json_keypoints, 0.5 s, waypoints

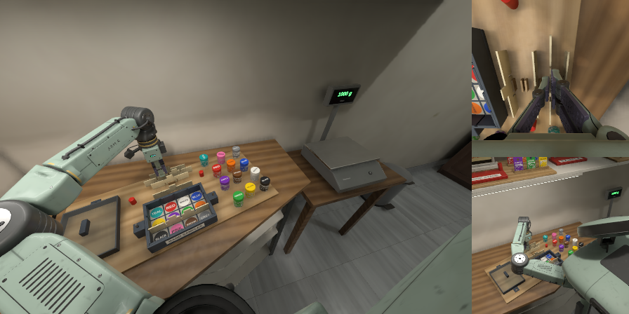R 787 36 882, -1 0 -100, 100 5 -1, 2. Base. Camera 232 -38 1354, 69 -34 -64, -44 -90 0
{"arm": {"points": [788.0, 35.9, 1001.9, 776.2, 35.9, 881.9, 798.3, 36.9, 881.8]}, "base": [0.0, 0.0, 0.000]}

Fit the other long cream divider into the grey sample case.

{"arm": {"points": [786.5, 35.5, 1054.6, 775.8, 35.5, 934.7, 795.8, 36.4, 934.6]}}
